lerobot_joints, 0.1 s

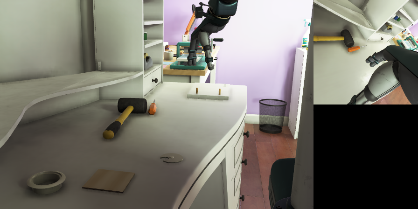R joints -35 23 89 31 1, 561 371 216, 0 0 -100, 82 57 0, 96, tips 15 -12 123, 21 106 124, 4 106 125. Torso joints 482. Camera -440 272 351, 94 22 -25, 23 -97 0
{"j1.pos": -35.1, "j2.pos": 23.1, "j3.pos": 89.1, "j4.pos": 30.8, "j5.pos": 0.6, "grip.pos": 100, "thumb_x.pos": 15.0, "thumb_y.pos": -12.0, "thumb_z.pos": 123.1, "index_x.pos": 21.2, "index_y.pos": 105.6, "index_z.pos": 124.3, "middle_x.pos": 4.0, "middle_y.pos": 106.3, "middle_z.pos": 125.3, "t1.pos": 482.5}

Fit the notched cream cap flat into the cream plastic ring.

{"j1.pos": -35.1, "j2.pos": 23.1, "j3.pos": 89.1, "j4.pos": 30.8, "j5.pos": 0.6, "grip.pos": 100, "thumb_x.pos": 15.0, "thumb_y.pos": -11.0, "thumb_z.pos": 123.1, "index_x.pos": 21.2, "index_y.pos": 104.6, "index_z.pos": 124.3, "middle_x.pos": 4.0, "middle_y.pos": 105.3, "middle_z.pos": 125.3, "t1.pos": 482.5}
